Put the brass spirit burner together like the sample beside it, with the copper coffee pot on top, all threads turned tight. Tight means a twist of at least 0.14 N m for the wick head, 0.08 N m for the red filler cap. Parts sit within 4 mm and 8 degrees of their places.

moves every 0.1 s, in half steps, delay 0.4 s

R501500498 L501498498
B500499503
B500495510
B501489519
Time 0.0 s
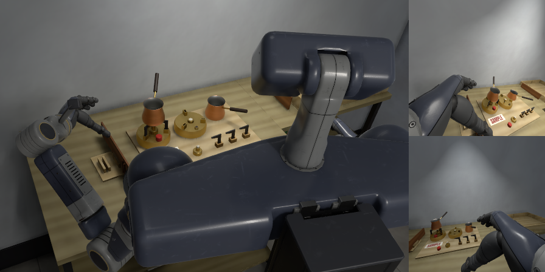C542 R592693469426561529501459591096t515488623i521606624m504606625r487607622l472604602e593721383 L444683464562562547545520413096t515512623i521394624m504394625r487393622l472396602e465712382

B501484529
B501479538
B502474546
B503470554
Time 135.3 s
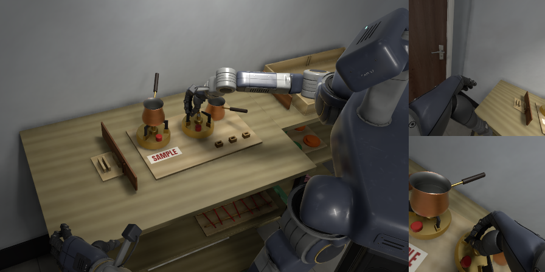C542 R506738544486599494447497585004t516538624i524558626m506557625r490543556l478542551e607690531 L454696378495562578597520490096t515512623i521394624m504394625r487393622l472396602e534726350

Rl501498503
Rr500500502l501499503
Rr500500502
Rr500500502l500500502
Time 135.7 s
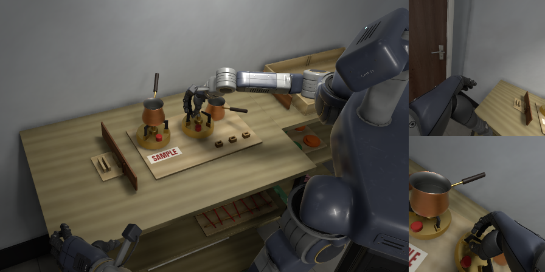C542 R506738544485599494447497585018t516531624i524563626m506563625r490540562l478540556e607690531 L454696378495562578597520490096t515512623i521394624m504394625r487393622l472396602e534726350

Rr500500502
Rl500500501
R502488499
R502472499t499499501i500501500m500501500
R512466508499510504500t499490501i500509500m500510500e507486504
R532470520495526511500t500482500i500518500m500518500e526498497
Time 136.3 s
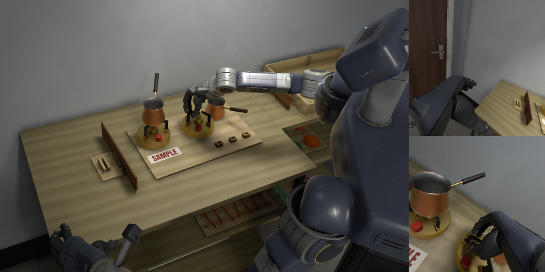C542 R506738544485599494447497585018t516531624i524563626m506563625r490540565l479539559e607690531 L454696378495562578597520490096t515512623i521394624m504394625r487393622l472396602e534726350

R556478536490540518500t500476500i500522500m500524500e550518486
R579488551489548522500t500476500i500523500m500523500e568532475
R589496560491550524500e575536464
R592500561494550525500t500492499e572540455
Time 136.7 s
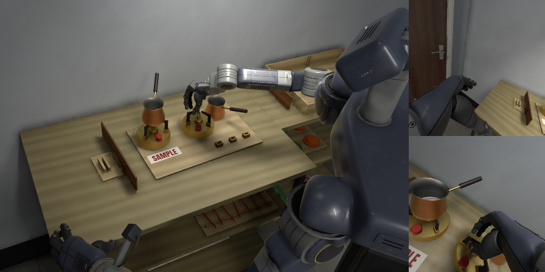C542 R508732546483598494452497588029t515525625i524568626m506569626r490540566l479539560e610688532 L454696378495562578597520490096t515512623i521394624m504394625r487393622l472396602e534725351

R583506556497548524500e559544451
R571512550498546522500e540544451
R549514538501538519500e520536462
R527514523502528513500
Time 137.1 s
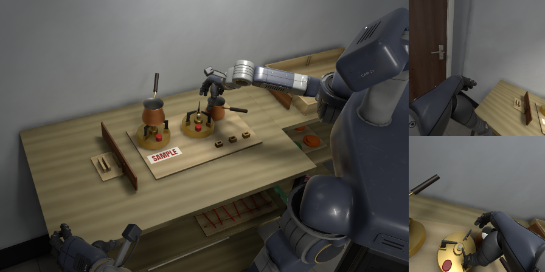C542 R524730558464593497487498599081t515499625i524594626m506595626r490540566l479539560e627696524 L454696378495562578597520490096t515512623i521394624m504394625r487393622l472396602e534726350

R512510510502518507500
R504504501
R501500498500500500500
hold
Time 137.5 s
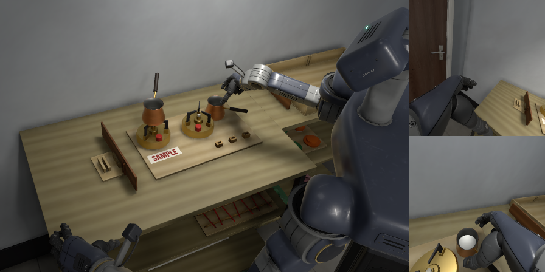C542 R537732567451587509517500599082t515498624i524595626m506595626r490540566l479539560e632703516 L454696378495562578597520490096t515512623i521394624m504394625r487393622l472396602e534726350

hold
R496506499
R489520501499500502500
R482530503
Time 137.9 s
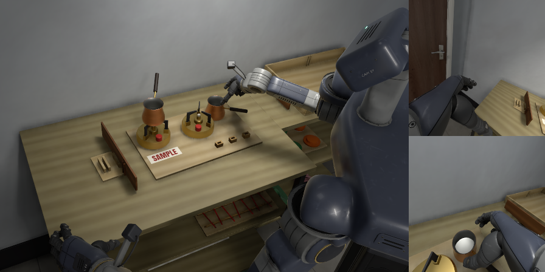C542 R538734569449585513524500597082t515498624i524595626m506595626r490540566l479539560e632705514 L454696378495562578597520490096t515512623i521394624m504394625r487393622l472396602e534726350

R482532503
R485528502
R487524502t500502500e487502502
R489520503t500506500i500497499m500495499e488500505
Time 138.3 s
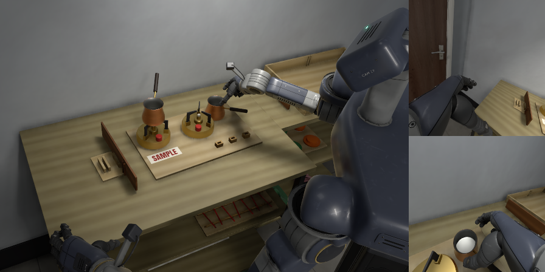C542 R536737569449585513524500597082t515498624i524595626m506595626r490540566l479539560e630707514 L454696378495562578597520490096t515512623i521394624m504394625r487393622l472396602e534726350

R489518501
R492514500t500506500i500496500m500495500
Rt500502500m500499500
Rt500507500i500496500m500497500r500500499l500500499
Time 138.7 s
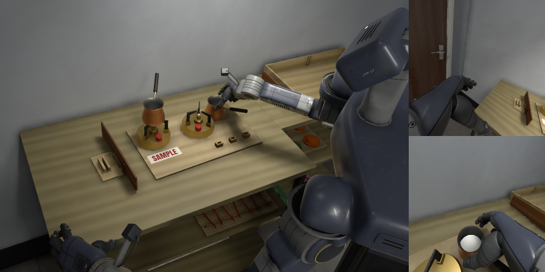C542 R532743570449585513524500597081t515499624i524595626m506595626r490540566l479539560e627708514 L454696378495562578597520490096t515512623i521394624m504394625r487393622l472396602e534725351

Rt500502500i500496500m500496500r500500501l501500500
Rt500505500i500495500m500495500
Rt500504500i500494500m500495500r500500501
Rt500504500i500495500m500495500
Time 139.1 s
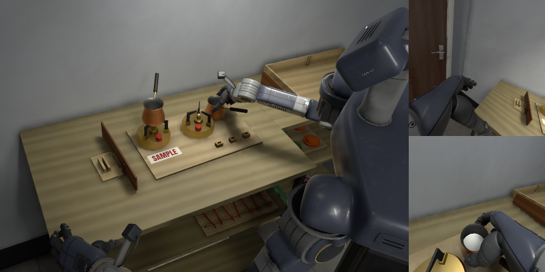C542 R531746570449585513524500597070t515505624i524590625m506590625r490540566l479539560e626709514 L454696378495562578597520490096t515512623i521394624m504394625r487393622l472396602e534726350

Rt500501500i500499500m500499500
Rt500506500i500498500m500498500r500500498l500500499
Rt501512500i499496500m500497500r500500497l500500497
Rt501513499i499495500m500495499r500500497
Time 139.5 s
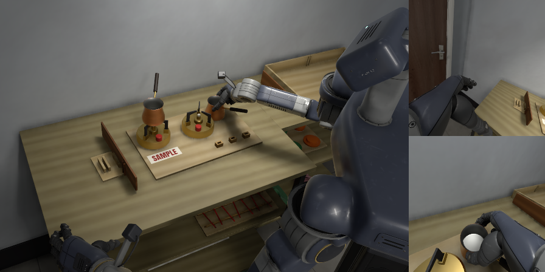C542 R531746570449585513524500597059t515510624i524584625m506584625r490540566l479539560e626709514 L454696378495562578597520490096t515512623i521394624m504394625r487393622l472396602e534726350

Rt501513499i499493500m500493499r500500497l501500497
Ri500492500r500500497l501500497
Rr500500497
Rr500500497l500500498
Rr500500497l500500498
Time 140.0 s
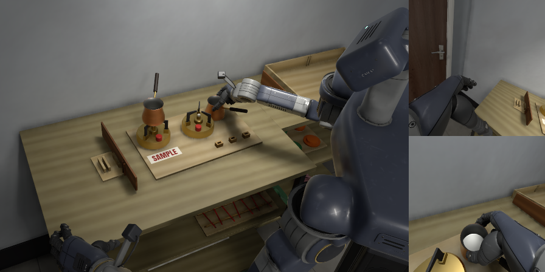C542 R531746570449585513524500597057t515513624i523584625m506584625r490540563l479539557e626709514 L454696378495562578597520490096t515512623i521394624m504394625r487393622l472396602e534726350

hold
R502488501
R502472501r499501498l500501499
R501454498500494500500
R501440496500488500500e512470522
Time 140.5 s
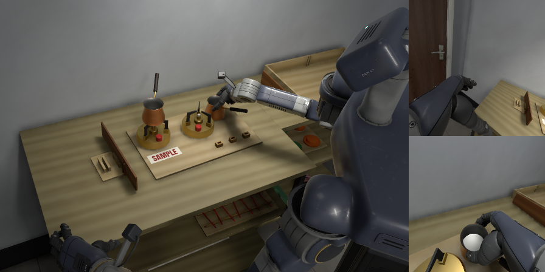C542 R531746570449585513524500597056t515513624i524584626m506584625r491540559l479539553e626709514 L454696378495562578597520490096t515512623i521394624m504394625r487393622l472396602e534726350

R499426496500478500500r500501499l500501499e521456527
R494416492499466502500e525446528
R488418486499454502500e527442527
R484430478500444500500r500502499l500501500e526440525
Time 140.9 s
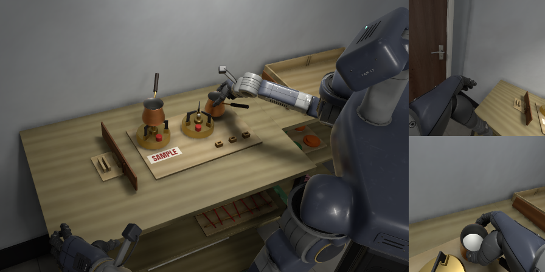C542 R531737570448585510520500598056t515513624i524584626m506584625r490541557l479540552e627705517 L454696378495562578597520490096t515512623i521394624m504394625r487393622l472396602e534726350

R480446475500440500500e518444522
R478462475500440500500e509454519
R476474474499438502500
R473482471499438502500
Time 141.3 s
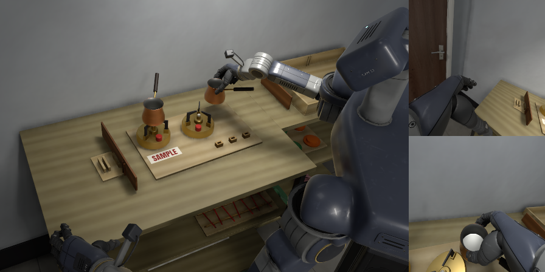C542 R528720567448585492486501599056t515513624i524584626m506584625r490542556l478541551e633693522 L454696378495562578597520490096t515512623i521394624m504394625r487393622l472396602e534725351

R473490471499438502500
R474498469500438500500
R474504469500438500500
R474510469499438502500
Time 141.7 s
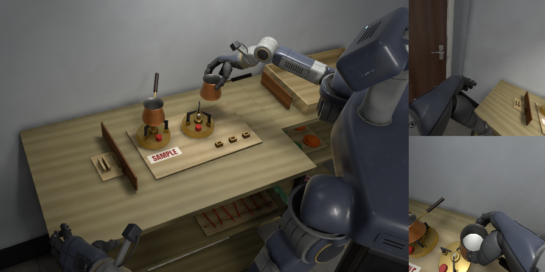C542 R523714560457585469443501582056t515513624i524584626m506584625r490543556l478542551e632685526 L454696378495562578597520490096t515512623i521394624m504394625r487393622l472396602e534726350

R477514472501440502500e434498518
R480516475502442501500e430490519
R485514481502452501500e433492513
R491512487500464500500e445492509
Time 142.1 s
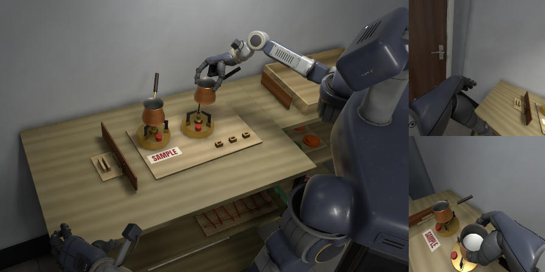C542 R517715554476584452412501547056t515513624i524584626m506584625r490543556l478542551e621687530 L454696378495562578597520490096t515512623i521394624m504394625r487393622l472396602e534725350

R498506493500480500500e467492505
R501500498502492501500
R502498499
hold
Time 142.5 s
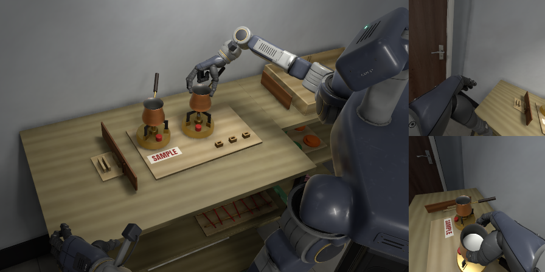C542 R514719550492584447401500515056t515513624i524584626m506583625r490543556l478542551e610686533 L454696378495562578597520490096t515512623i521394624m504394625r487393622l472396602e534726350

hold
R501500498
R501504498
R501508498
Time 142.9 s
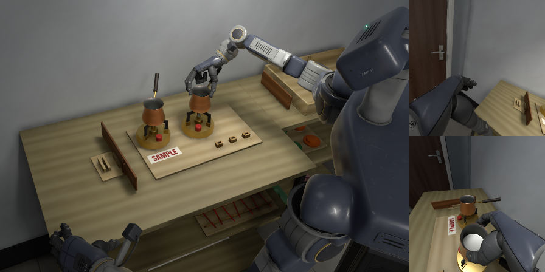C542 R514719549496585447400500508056t515513624i524584626m506583625r490543556l478542551e606685533 L454696378495562578597520490096t515512623i521394624m504394625r487393622l472396602e534725351

R502508499
R502506499502500501500
R502506499
R501508498
R501508498
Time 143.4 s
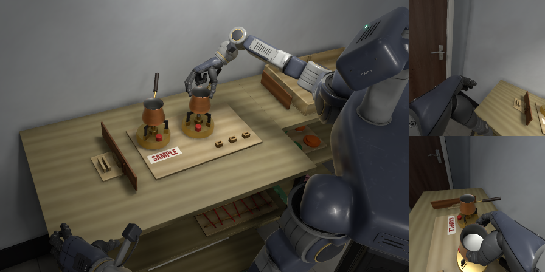C542 R514721549496585447400500508056t515513624i524584626m506583625r490543556l478542551e606685533 L454696378495562578597520490096t515512623i521394624m504394625r487393622l472396602e534725351

R502506499
R502504499
R501498498500500500500
hold
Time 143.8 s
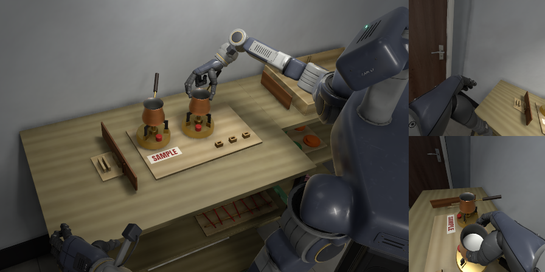C542 R514723549496585448400500508056t515513624i524584626m507583625r490543556l478542551e605686533 L454696378495562578597520490096t515512623i521394624m504394625r487393622l472396602e534725351

hold
hold
hold
R502500499
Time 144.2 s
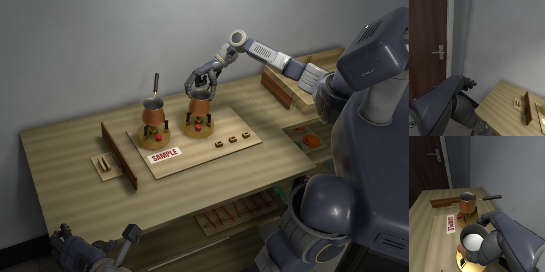C542 R514723549495585448400499508056t516513624i524584626m507583625r490543556l478542551e605687533 L454696378495562578597520490096t515512623i521394624m504394625r487393622l472396602e534725351

Rt500512499
Rt500506500i500497500m500497500
R502500499t500499500i500501500m500501500
Rt500498500i500502500m500502500
